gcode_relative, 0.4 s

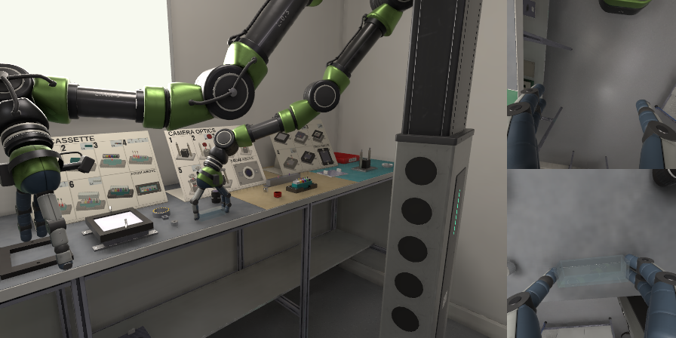R 474 222 20, 0 0 -100, -15 -99 0, 92, tips 0 -54 146, 12 55 146, -12 55 147. L 253 741 165, 0 0 -100, -100 0 0, 126, tips 0 75 145, 12 -74 147, -12 -74 147. Base. Camera -284 863 379, 65 -73 -21, -75 -66 -1

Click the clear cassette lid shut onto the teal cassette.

T1 G91 G1 X-0.1 Y-1.0 Z9.6 A0.0 B0.0 C0.0 S76.9
